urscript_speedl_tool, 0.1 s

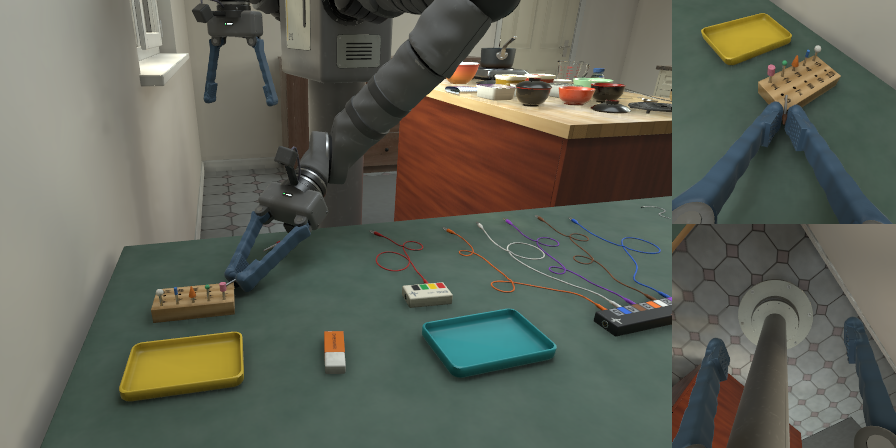R -194 125 960, 0 100 0, -96 0 27, 124. L -131 315 558, -47 50 -73, -84 0 55, 4. Camera 336, 0 39 92, 100 -1 0

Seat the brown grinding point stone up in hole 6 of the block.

speedl(in_tool([0.000, 0.000, 0.000, 0.00, 0.00, 0.00]), a=5) # right
rq_move(0) # right
speedl(in_tool([0.000, 0.000, 0.000, 0.00, 0.00, 0.00]), a=5) # left
rq_move(253) # left
